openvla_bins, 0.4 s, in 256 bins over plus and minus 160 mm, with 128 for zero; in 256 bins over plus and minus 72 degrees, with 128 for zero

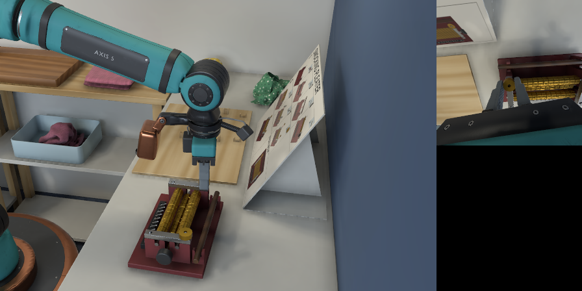R -30 75 1026, -2 85 52, -2 52 -85, 23. Camera 688, 2 -85 -52

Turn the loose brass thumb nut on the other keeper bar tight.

128 128 128 128 128 128 77
